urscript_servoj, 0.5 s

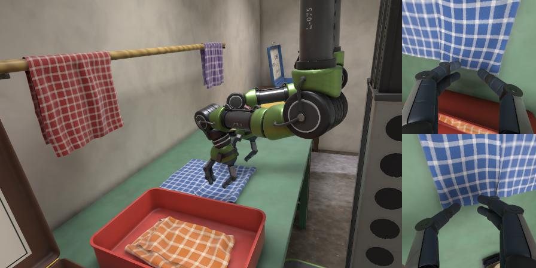R joints -21 -11 96 9 -109 23, 355 -111 70, 25 -1 -97, 97 -1 25, 30, tips 0 -25 146, 12 24 146, -12 22 146. L joints -20 -10 96 9 -110 21, 359 112 70, 25 -1 -97, -97 1 -25, 30, tips 0 24 146, 12 -23 147, -12 -23 147. Torso joints 782. Base. Camera 12 793 521, 48 -81 -33, -88 -47 -10
servoj([-0.3711, -0.1853, 1.6779, 0.1648, -1.9015, 0.4045]) # right
rq_move(193) # right
set_thumb([0.000, -0.025, 0.146]) # right
set_index([0.012, 0.024, 0.146]) # right
set_middle([-0.012, 0.022, 0.146]) # right
servoj([-0.3553, -0.1747, 1.6687, 0.1583, -1.9124, 0.3644]) # left
rq_move(194) # left
set_thumb([0.000, 0.024, 0.146]) # left
set_index([0.012, -0.023, 0.147]) # left
set_middle([-0.012, -0.023, 0.147]) # left
set_torso([0.782])
set_base([0.000, 0.000, 0.0000])

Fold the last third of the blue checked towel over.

servoj([-0.3957, -0.2264, 1.6595, 0.2081, -1.9081, 0.4285]) # right
set_thumb([0.000, -0.024, 0.146]) # right
set_middle([-0.012, 0.023, 0.146]) # right
servoj([-0.3805, -0.2168, 1.6511, 0.1929, -1.9192, 0.3903]) # left
set_middle([-0.012, -0.023, 0.146]) # left
set_base([0.000, 0.000, -0.0006])
